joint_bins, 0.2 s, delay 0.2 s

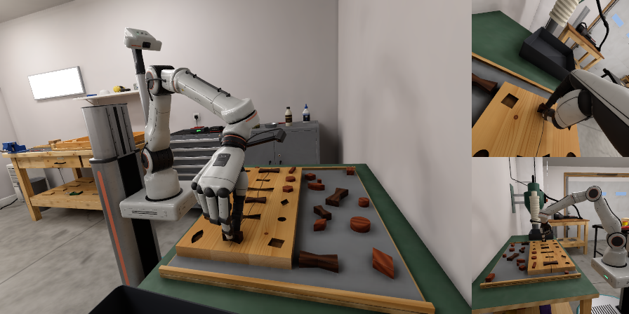R joints 29 21 94 -64 70 75, 542 -413 68, 0 -5 -100, -20 -98 5, 0, tips 22 51 176, 23 78 178, 9 64 89, -14 61 80, -31 59 72. Torso joints 394. Base. Camera 727 -876 369, -31 92 -25, 95 29 -10

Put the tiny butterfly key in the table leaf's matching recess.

128 128 129 128 127 129 1 128 128 128 128 128 128 128 128 128 128 128 128 128 128 128 128 128 128 128
